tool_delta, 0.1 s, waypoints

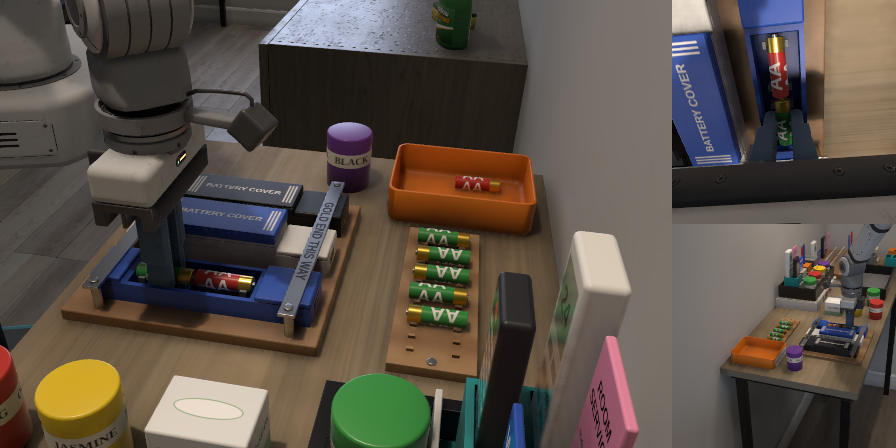R -137 340 464, 0 100 1, -19 0 -98, 13. Camera 376, 1 53 85, 100 -2 0

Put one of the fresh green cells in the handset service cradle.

R500500503500501499487
